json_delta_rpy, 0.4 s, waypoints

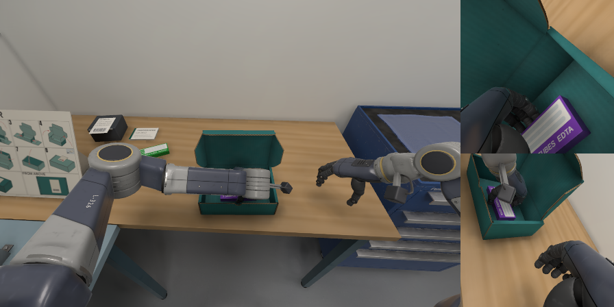R 423 -300 130, 0 1 -100, 75 67 1, 73, tips 15 3 125, 21 91 125, 4 91 126, -12 91 122, -27 89 109. L 502 -33 18, 2 22 -98, -100 0 -2, 50, tips 14 -10 124, 20 -76 125, 4 -75 126, -13 -76 122, -28 -72 109. Base. Camera 114 -2 587, 71 0 -70, -1 -100 0

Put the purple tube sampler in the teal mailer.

{"right": {"position": {"x": 0.5, "y": 0.0, "z": 0.0}, "rotation": {"roll": -0.1, "pitch": 0.0, "yaw": 0.0}, "thumb": {"thumb_x": 0.5, "thumb_y": -0.8, "thumb_z": -0.2}, "index": {"index_x": 0.2, "index_y": 0.6, "index_z": -0.1}, "middle": {"middle_x": 0.0, "middle_y": -0.2, "middle_z": 0.0}, "ring": {"ring_x": 0.3, "ring_y": 0.1, "ring_z": -0.2}, "little": {"little_x": -0.9, "little_y": 3.5, "little_z": -1.6}}, "left": {"position": {"x": -0.9, "y": 0.5, "z": 8.0}, "rotation": {"roll": 0.1, "pitch": 0.6, "yaw": 0.0}, "grip": 0.56, "thumb": {"thumb_x": 0.1, "thumb_y": 2.2, "thumb_z": 0.1}, "index": {"index_x": 0.0, "index_y": -2.3, "index_z": 0.2}, "middle": {"middle_x": 0.3, "middle_y": -2.2, "middle_z": 0.1}, "ring": {"ring_x": 0.0, "ring_y": -2.5, "ring_z": 0.0}, "little": {"little_x": 0.0, "little_y": -2.5, "little_z": 0.0}}, "base": {"forward": 0.0, "left": -0.1, "turn_left": 0.0}}
